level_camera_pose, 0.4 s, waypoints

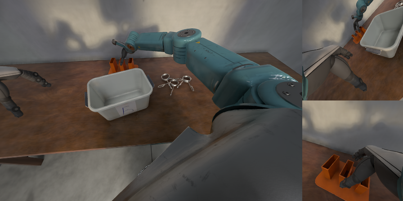R -198 400 643, -50 87 0, 1 0 100, 88, tips 15 -5 124, 21 98 125, 4 98 125. L -376 254 196, 0 100 0, -7 0 -100, 96, tips 15 12 123, 21 -106 124, 4 -106 125. Base. Head -40 54. Camera 490, 0 81 58, 100 0 0
R451600411450587500501500600088t500500500i500500500m500500500 L406564299500600500493500400096t500500500i500500500m500500500 B500500500 E500500

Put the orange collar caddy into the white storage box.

R448605411450587500501500600088
